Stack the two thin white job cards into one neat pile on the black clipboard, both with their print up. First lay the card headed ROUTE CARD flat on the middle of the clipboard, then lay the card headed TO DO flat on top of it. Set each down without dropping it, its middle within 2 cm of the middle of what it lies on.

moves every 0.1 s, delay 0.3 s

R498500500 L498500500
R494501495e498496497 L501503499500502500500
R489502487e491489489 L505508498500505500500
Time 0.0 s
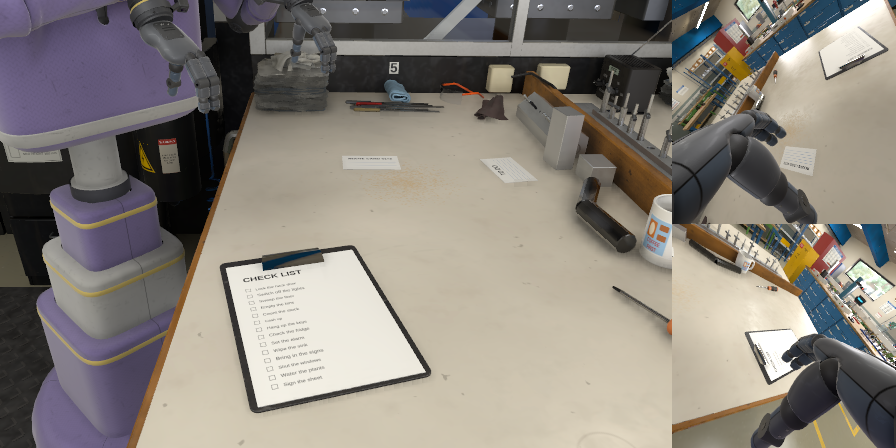C530 R439571477500600500572500430083t517489604i526592607m507592607e369535438 L484578560499600500428500570083t517511604i526408607m507408607e438566637

R483503478e481488483 L510513496500509500500
R478503471 L514518494500512499500
R473505466 L517523493500515499500
R471505462 L520527492499518499500
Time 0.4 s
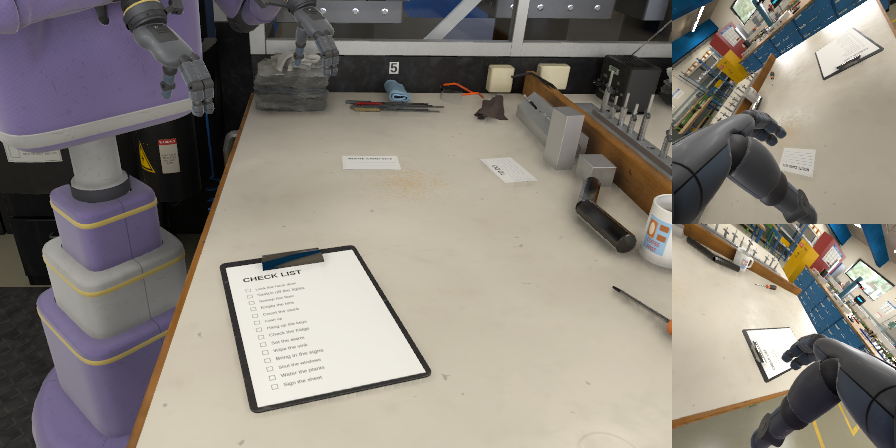C530 R435572472500600500572500430083t517489604i526592607m507592607e364532433 L487581559499600500434500575083t517511604i526408607m507408607e439566637

R470505461 L522528492499519500500
R469506460 L523528492500519500500
R469506460 L523528491500519499500
R470506460 L523528491499519499500
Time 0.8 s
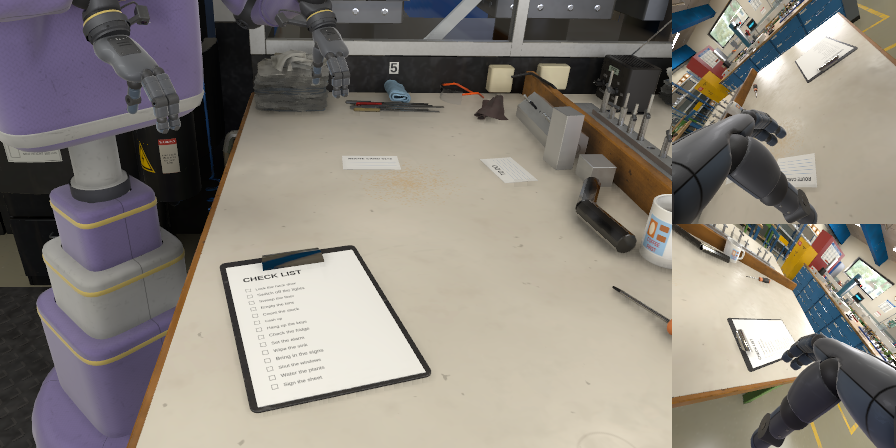C530 R424574456500600500572500430083t517489604i526592607m507592607e346530425 L496592555499600499455501589083t517511604i526408607m507408607e445563636

R469506460 L523529491499519499500e522504475
R469505461 L522528492500519499500e521506470
R471505463 L522528491500517499500
R474505465e467496503 L524527491500513499500
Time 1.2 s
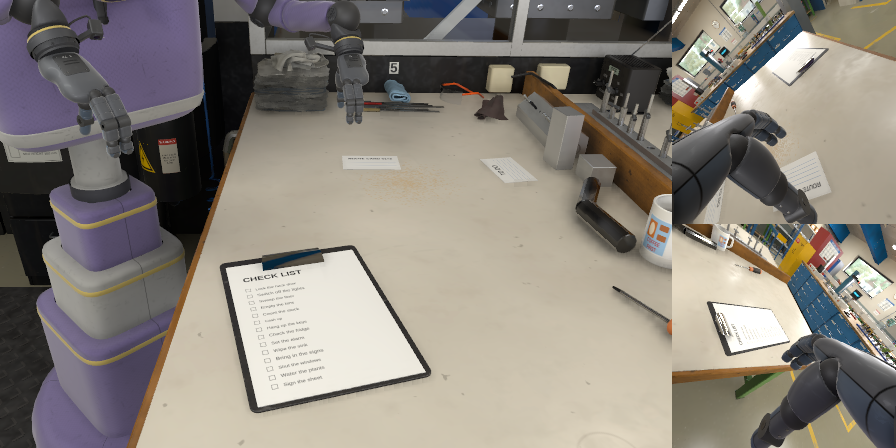C530 R411576439500600500572500430083t517489604i526592607m507592607e325527421 L506605551500600498482501598083t517511604i526408607m507408607e455562629

R477504470e474499504 L522523492500509500500
R481503476 L518517493500505500500
R488502485 L511511496500503499500
R494501494
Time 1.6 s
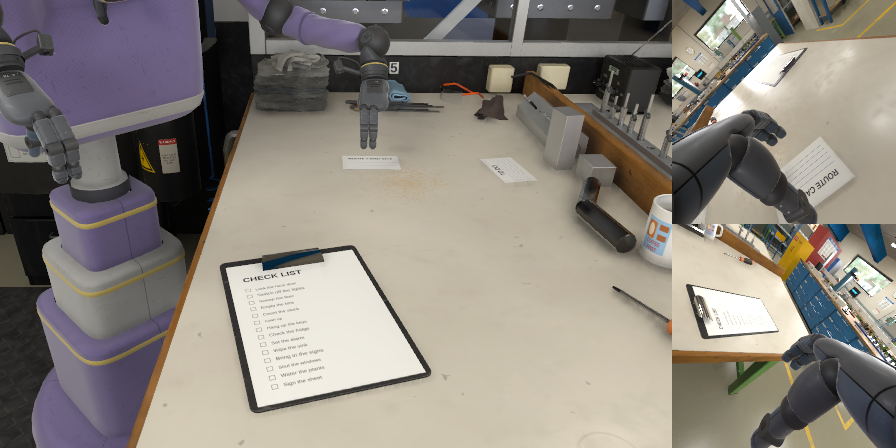C530 R402578425500600500572500430083t517489604i526592607m507592607e312525421 L516615548500600498501502600083t517511604i526408607m507408607e461564619

L499500500
hold
hold
hold
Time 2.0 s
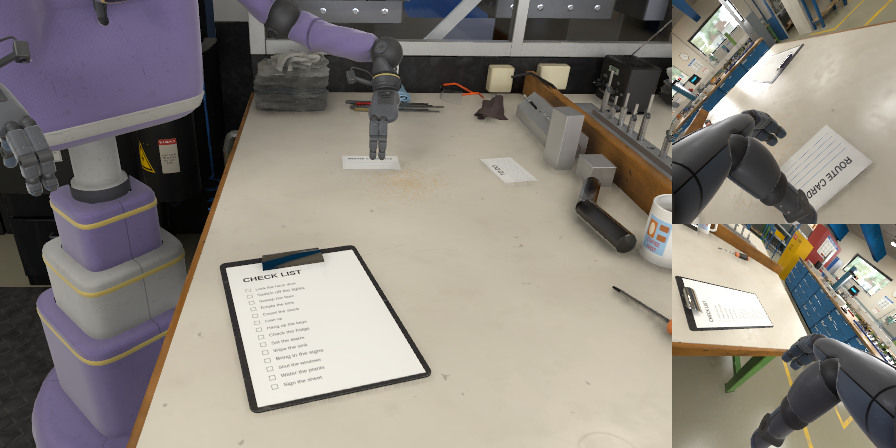C530 R398579420500600500572500430083t517489604i526592607m507592607e305524423 L520619546500600498505502600083t517511604i526408607m507408607e465565611

hold
R498501500 L497499501
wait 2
L498499500
L498501500
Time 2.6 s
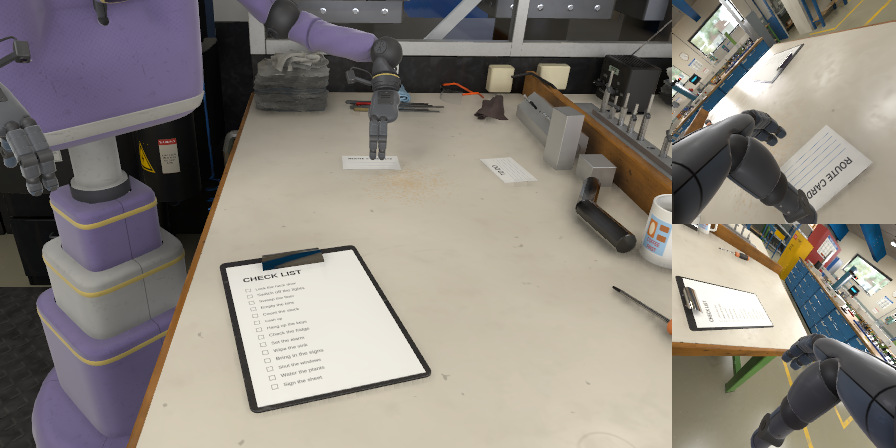C530 R398579420500600500572500430083t517489604i526592607m507592607e305524423 L520619546500600498505502600083t517511604i526408607m507408607e464565611

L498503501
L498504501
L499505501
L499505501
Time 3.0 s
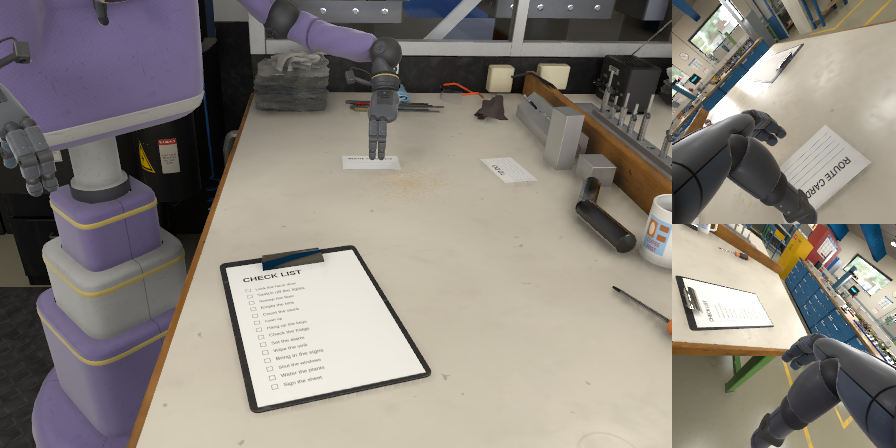C530 R398579420500600500572500430083t517489604i526592607m507592607e305524423 L520620546500600498504502600083t517511604i526408607m507408607e464565612

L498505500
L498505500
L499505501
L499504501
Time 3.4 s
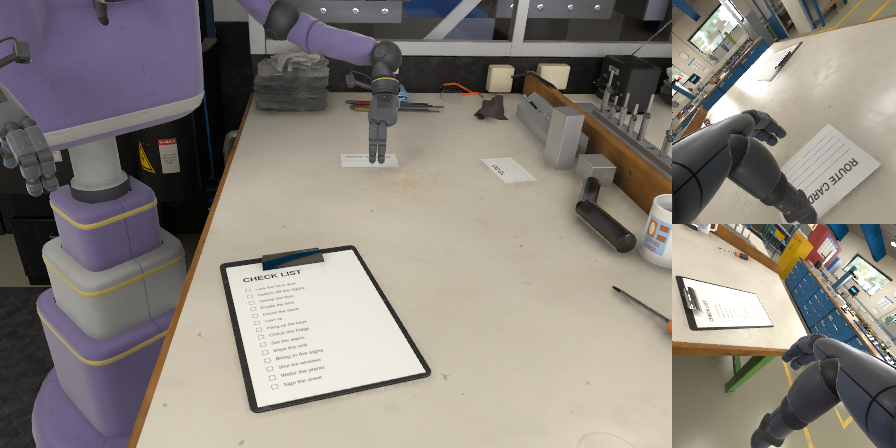C530 R398579420500600500572500430083t517489604i526592607m507592607e305524423 L520622547500600498504502600083t517511604i526408607m507408607e464565611

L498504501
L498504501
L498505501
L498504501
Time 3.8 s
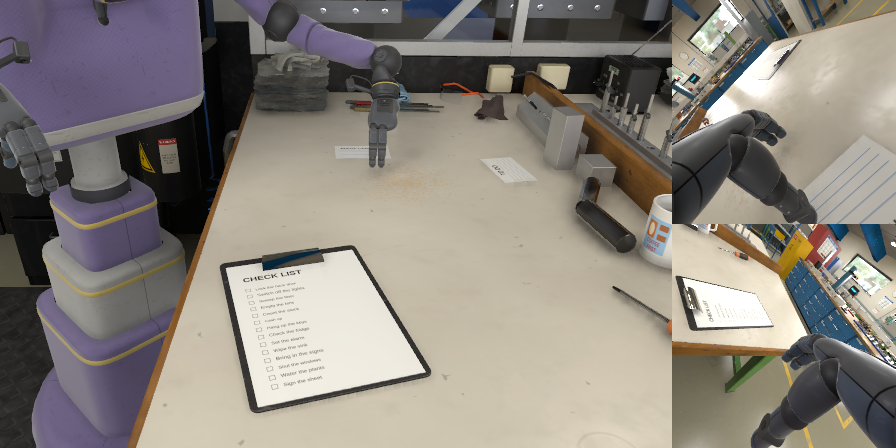C530 R398579420500600500572500430083t517489604i526592607m507592607e305524423 L520624547500600498505502600083t517511604i526408607m507408607e464566610

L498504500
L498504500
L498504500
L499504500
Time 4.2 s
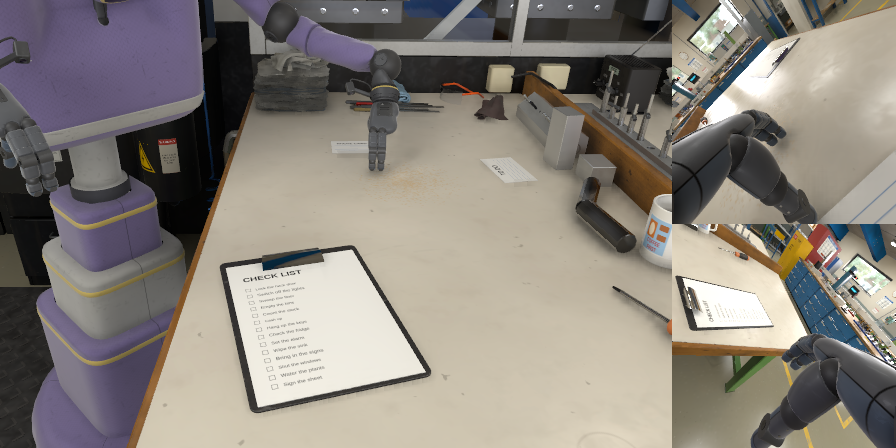C530 R398579420500600500572500430083t517489604i526592607m507592607e305524423 L520626547500600498505502600083t517511604i526408607m507408607e464566609

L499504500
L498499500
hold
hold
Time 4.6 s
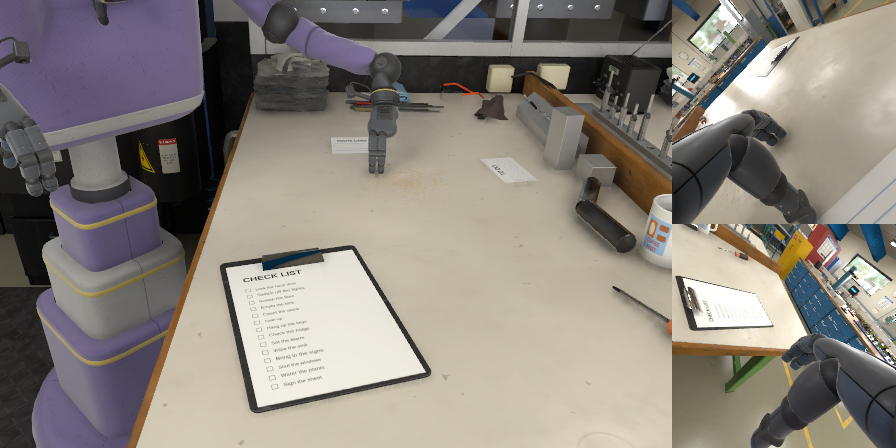C530 R397579420500600500572500430083t517489604i526592607m507592607e305524423 L520628547500600498505502600083t517511604i526408606m507408606e464567608

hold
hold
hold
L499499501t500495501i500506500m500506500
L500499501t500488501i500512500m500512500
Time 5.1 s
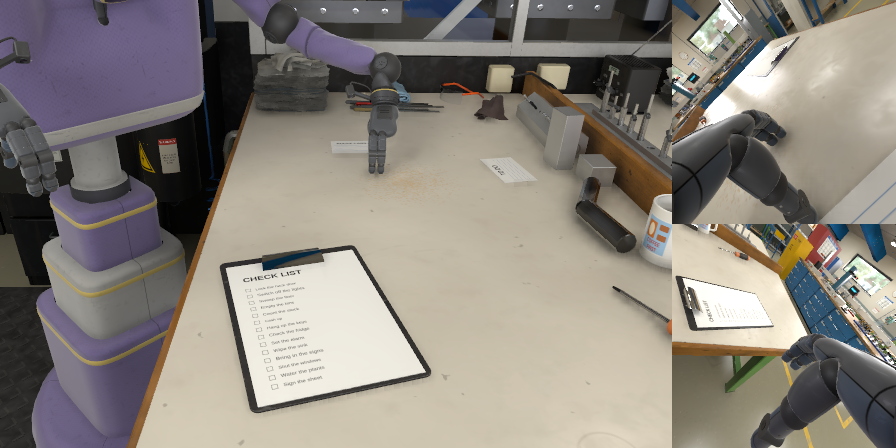C530 R398579420500600500572500430083t517489604i526592607m507592607e305524423 L520628547500600498504502600083t517511604i526408606m507408606e463567608

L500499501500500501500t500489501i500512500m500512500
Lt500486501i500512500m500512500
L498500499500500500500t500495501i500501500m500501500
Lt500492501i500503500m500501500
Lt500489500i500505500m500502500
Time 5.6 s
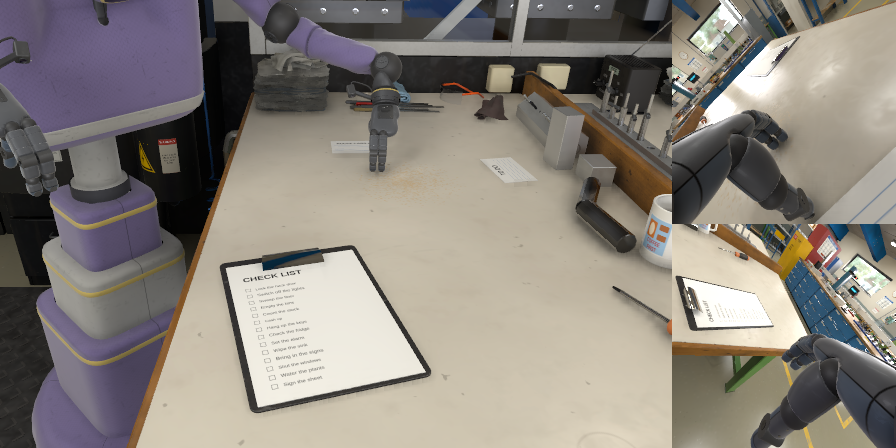C530 R398579420500600500572500430083t517489604i526592607m507592607e305524423 L521627547500600498504502600069t517503605i526418607m507418607e464566608

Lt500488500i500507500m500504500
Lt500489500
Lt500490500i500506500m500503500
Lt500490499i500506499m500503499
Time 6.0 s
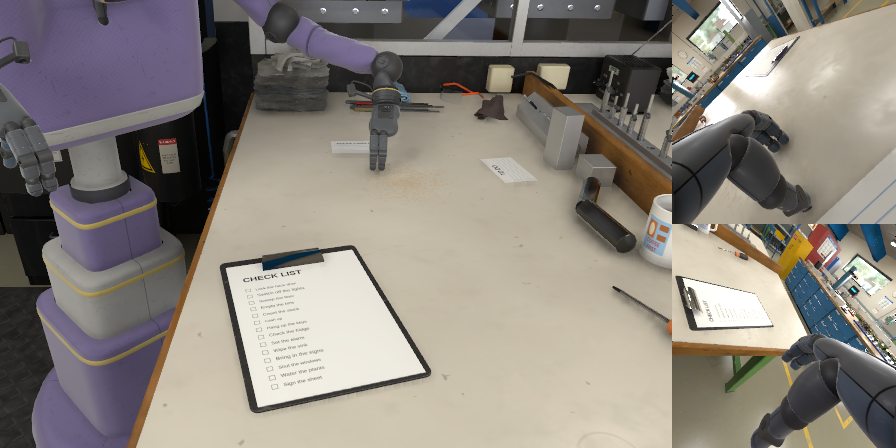C530 R398579420500600500572500430083t517489604i526592607m507592607e305524423 L521627547500600499504501600057t517496606i526424607m507424607e464566608

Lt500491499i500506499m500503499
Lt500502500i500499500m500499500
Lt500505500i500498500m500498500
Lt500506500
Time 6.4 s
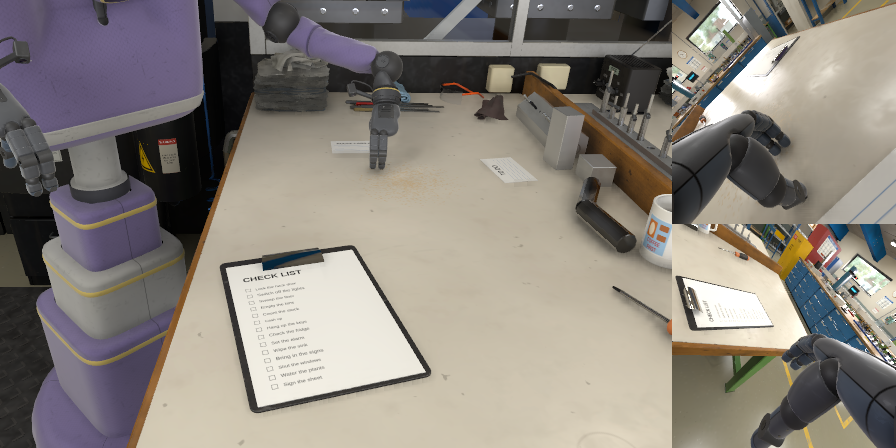C530 R398579420500600500572500430083t517489604i526592607m507592607e305524423 L521627547500600499504501600044t517488606i526429606m507429606e464566608

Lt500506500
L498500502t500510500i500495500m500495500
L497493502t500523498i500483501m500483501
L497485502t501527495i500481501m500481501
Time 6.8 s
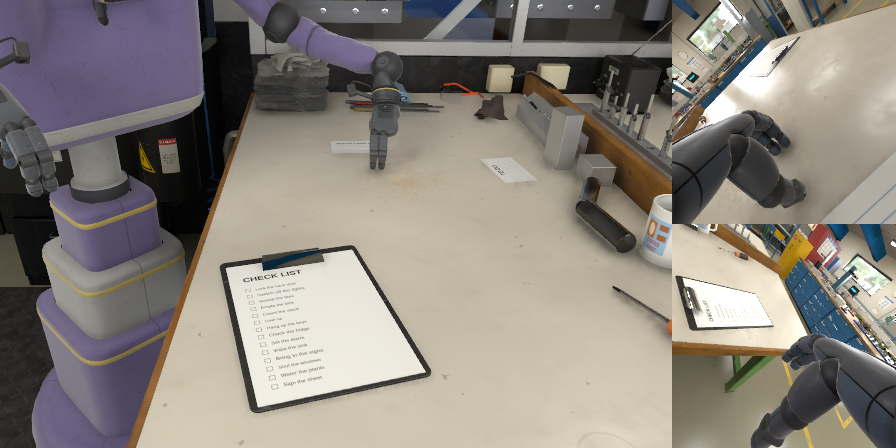C530 R398579420500600500572500430083t517489604i526592607m507592607e305524423 L521627547500600499505501600046t517490605i526428606m507428606e464566608

L496483507t500514497i500486500m500486500
L495486515t500502499
L493492521500499500500t500497501
L493497525500498500500
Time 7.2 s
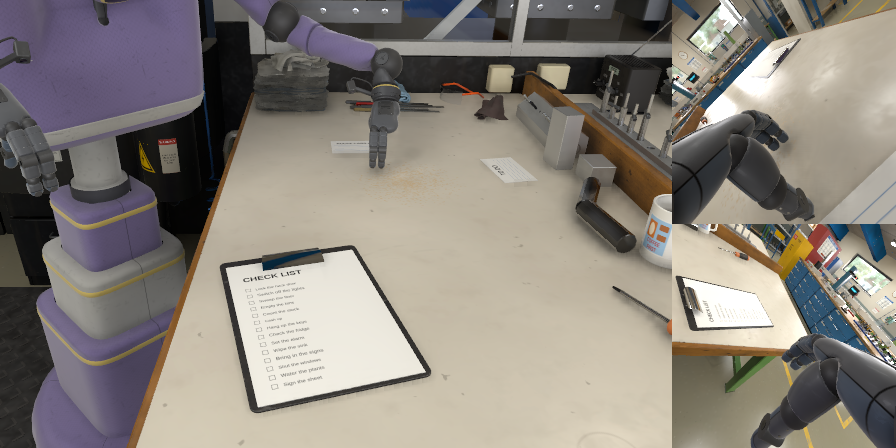C530 R398579420500600500572500430083t517489604i526592607m507592607e305524423 L520623548500600498505502600083t517513603i526412607m507412607e464565611

L492500525t500499501
L492500525
L492500525500499500500
L492500524
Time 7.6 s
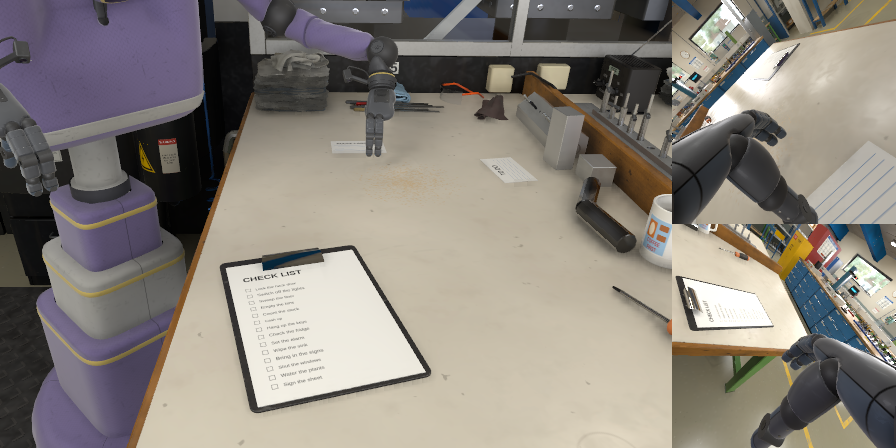C530 R398579420500600500572500430083t517489604i526592607m507592607e305524423 L518621556499600498503502600083t517512603i526408607m507408607e461564618

L493501521500499500500
L494500518
L496500511
hold
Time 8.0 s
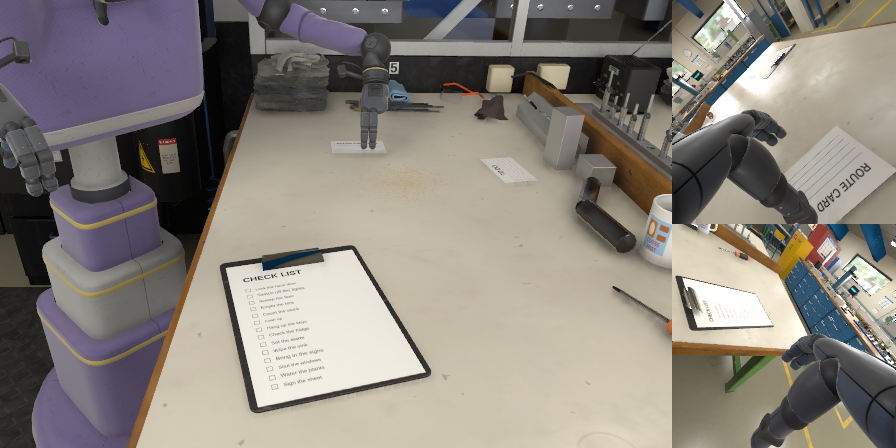C530 R398579420500600500572500430083t517489604i526592607m507592607e305524423 L515621568499600498501502600083t517512604i526408607m507408607e457562628

hold
L498499499
hold
L498502500
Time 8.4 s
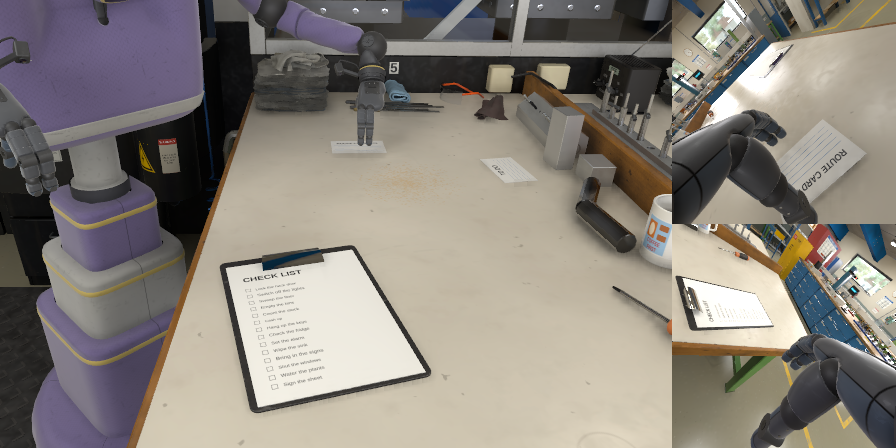C530 R398579420500600500572500430083t517489604i526592607m507592607e305524423 L514621571499600498501502600083t517511604i526408607m507408607e456561630

L498504500
L498505499
L498505499
L498505499
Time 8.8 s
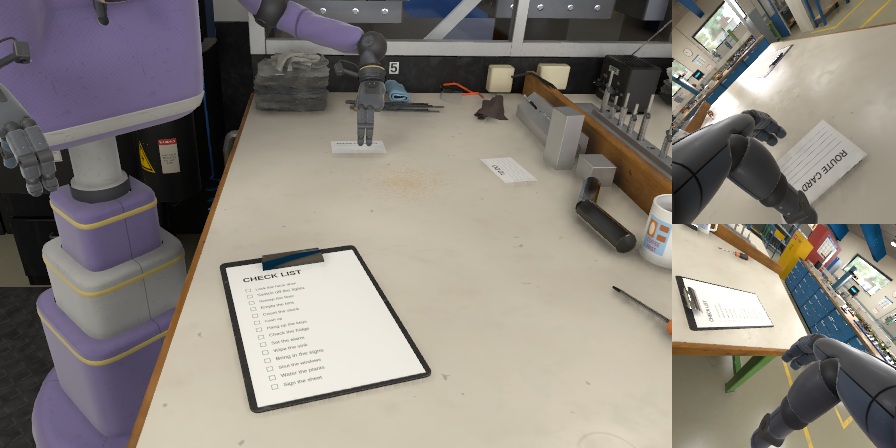C530 R398579420500600500572500430083t517489604i526592607m507592607e305524423 L514622571499600498501502600083t517511604i526408607m507408607e455562629

L498505500
L498505500
L498504500
L499504500
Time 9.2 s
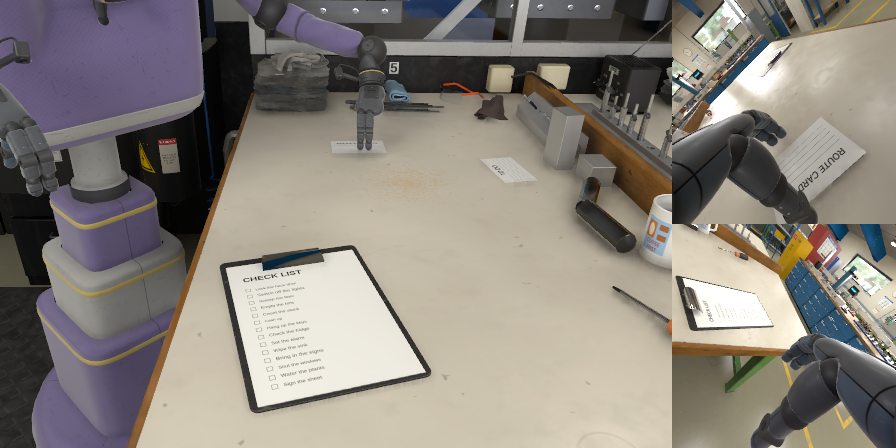C530 R398579420500600500572500430083t517489604i526592607m507592607e305524423 L514624571499600498501502600083t517511604i526408607m507408607e455563628

L499504500
L498504500
L498504500
L498504500
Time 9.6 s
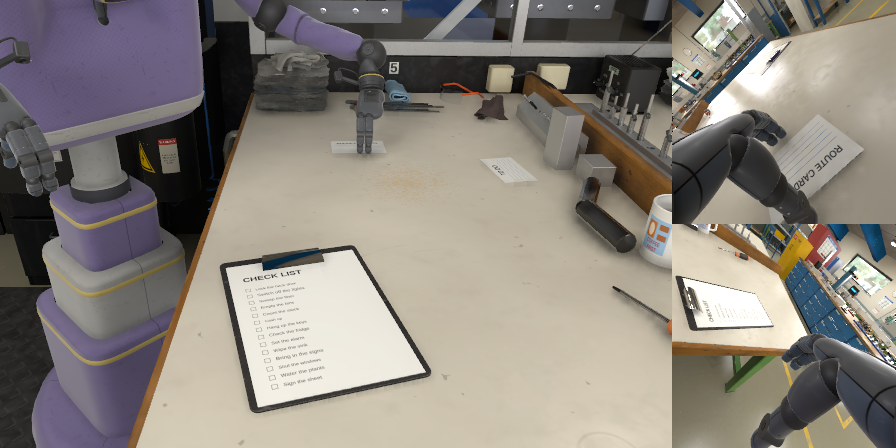C530 R398579420500600500572500430083t517489604i526592607m507592607e305524423 L514626571499600498501502600083t517511604i526408607m507408607e455563627

L499504500
L498499500
Lt500499500
hold
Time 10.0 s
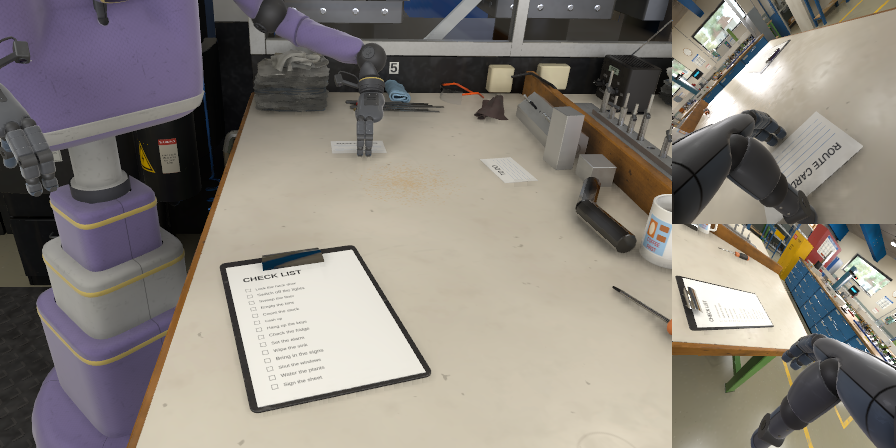C530 R397579420500600500572500430083t517489604i526592607m507592607e305524423 L514628571499600498501502600083t517512604i526408607m507408607e455564626

hold
hold
hold
hold
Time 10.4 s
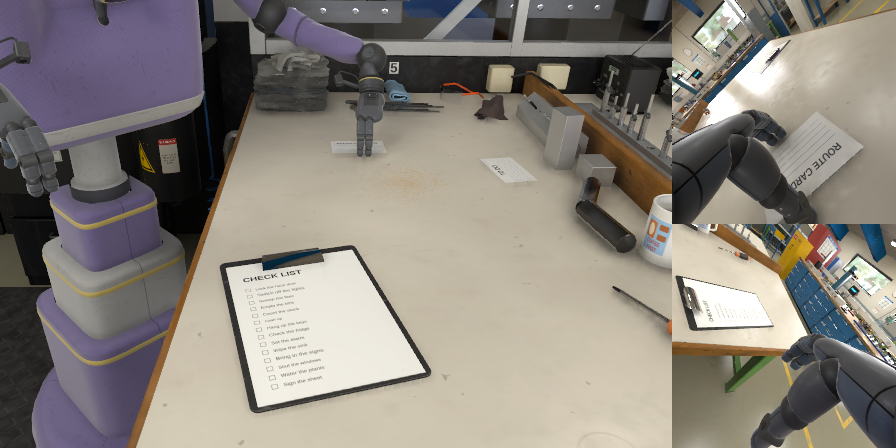C530 R398579420500600500572500430083t517489604i526592607m507592607e305524423 L514628571499600498501502600083t517511604i526408607m507408607e455564627

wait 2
L499500500500499499500t500495502i500503500m500503500
Lt500482502i500512500m500512500
Lt500483501
Lt500487500i500512500m500512500
L498501500t500498500i500499500m500511500
Lt500495501i500505500m500503500
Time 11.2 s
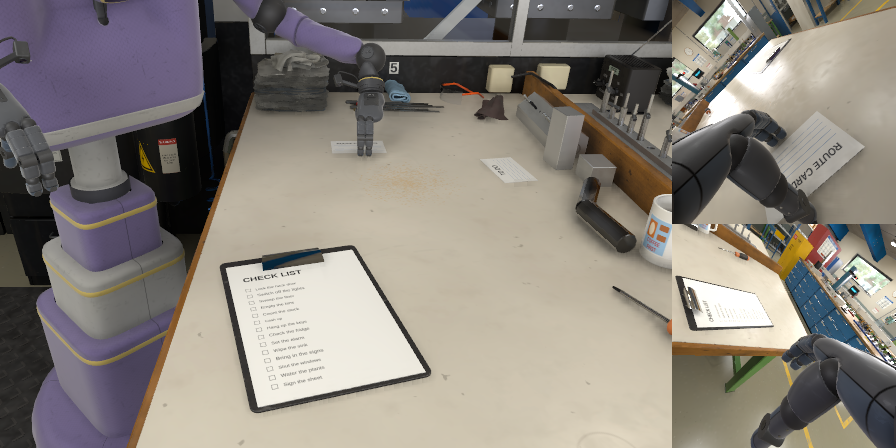C530 R398579420500600500572500430083t517489604i526592607m507592607e305524423 L515628571500600498500502600073t517504606i526415607m507415607e455564627

Lt500490501i500508500m500505500
Lt500488500i500509500m500505500
Lt500488500
hold
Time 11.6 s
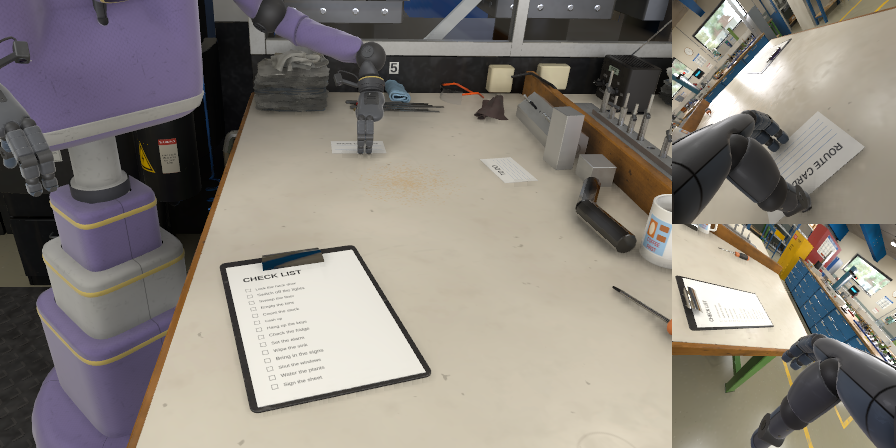C530 R398579420500600500572500430083t517489604i526592607m507592607e305524423 L515627571500600498500502600063t517499606i526420607m507420607e455564627

Lm500502500
hold
hold
L497494501
